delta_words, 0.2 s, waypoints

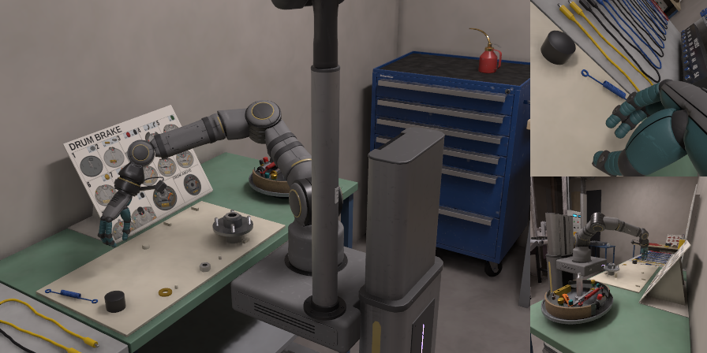R -382 735 1396, 0 100 0, -66 0 -75, 25, tips 12 21 105, 20 58 105, 5 58 106. Base. Camera 1689, -1 38 92, 100 3 0

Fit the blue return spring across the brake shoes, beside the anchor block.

R left 44 down 9 near 63 ccw 10 open 1t500500500i500500500m500500500 B500500500
